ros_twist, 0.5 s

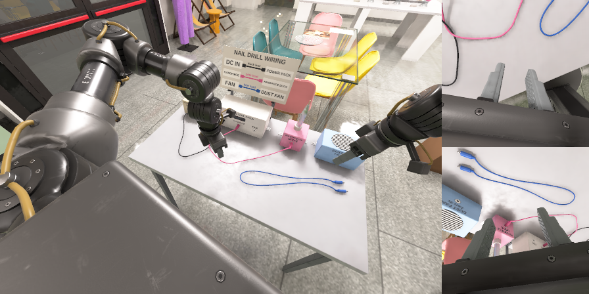R 570 -77 1073, 12 24 -96, -89 45 0, 63. L 433 285 973, 16 -9 -98, -48 -88 0, 32. Camera 113 45 1472, 52 37 -77, 58 -81 0

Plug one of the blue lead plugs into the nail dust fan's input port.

right_twist: {linear: {x: 0.061, y: -0.044, z: -0.074}, angular: {x: 0.10, y: -0.11, z: -1.14}}
right_gripper: {position: 0.054}
left_twist: {linear: {x: -0.006, y: 0.007, z: 0.001}, angular: {x: 0.01, y: 0.01, z: -0.03}}
left_gripper: {position: 0.032}
